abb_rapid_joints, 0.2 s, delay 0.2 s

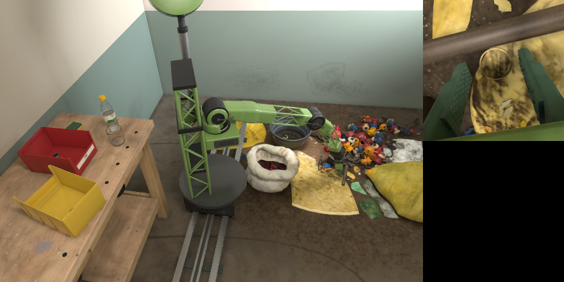R joints -5 104 47 141 -18 73, 1036 31 23, 26 -17 -95, -55 -84 0, 54. Torso joints 470. Base. Camera -79 -1438 1948, 5 73 -68, 99 -14 -8
MoveAbsJ [-4.5,104.2,47.4,141.5,-17.7,73.4], vmax, fine, tool0;
g_MoveTo 53.9;
Set_torso [469.6];
Set_base [0.0,0.0,0.0];

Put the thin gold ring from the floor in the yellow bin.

MoveAbsJ [-4.4,105.5,45.0,143.3,-18.5,71.3], vmax, fine, tool0;
